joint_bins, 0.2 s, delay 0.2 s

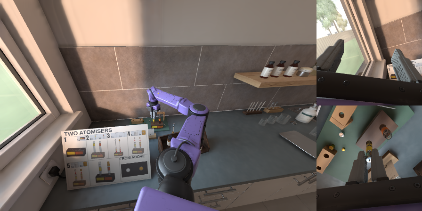R joints 86 110 93 83 57 108 47, 280 -708 122, 1 0 -100, -95 32 -1, 13. L joints 157 91 76 138 119 24 -29, 343 145 593, 53 -82 23, -66 -56 -50, 94. Torso joints 821. Base. Head -75 33. Camera 73 -84 648, 22 -81 -54, -96 -26 0

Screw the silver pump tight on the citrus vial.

139 128 122 127 122 132 208 1 128 128 128 128 128 128 129 255 128 128 128 128 128 128
